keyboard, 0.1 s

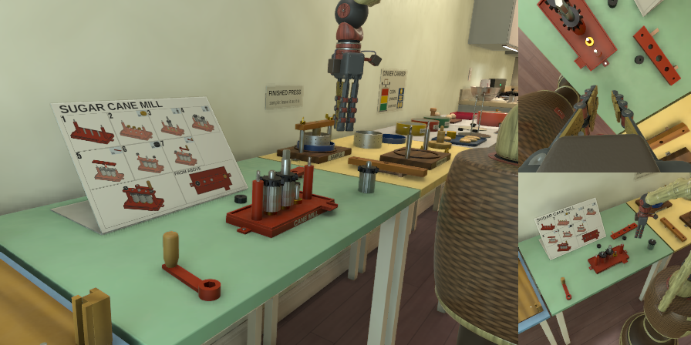R 226 134 1105, -1 100 -1, -28 1 96, 29. Base. Camera 355, 1 25 97, 100 -3 0

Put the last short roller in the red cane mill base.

> d15 f8 w14
